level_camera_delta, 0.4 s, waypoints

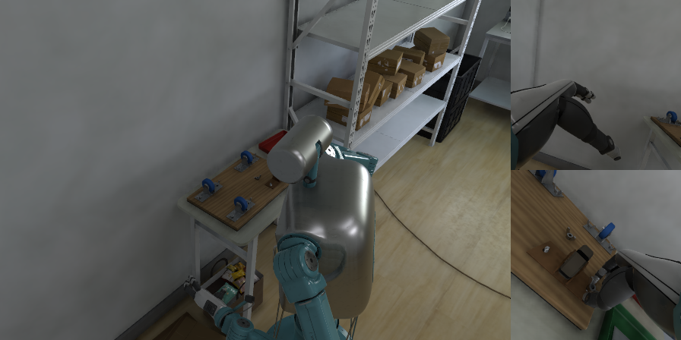R 145 1273 1580, 0 100 0, -81 0 58, 14, tips 16 26 124, 16 66 125, 6 44 74. L -152 1154 835, -12 47 88, 91 40 -9, 96, tips 15 12 123, 21 -106 124, 4 -106 125. Base. Camera 1316, 0 63 78, 100 0 0

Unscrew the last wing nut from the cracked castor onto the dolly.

R500502500500499500491t500505500i500495500m499500500 L500500500 B500501500
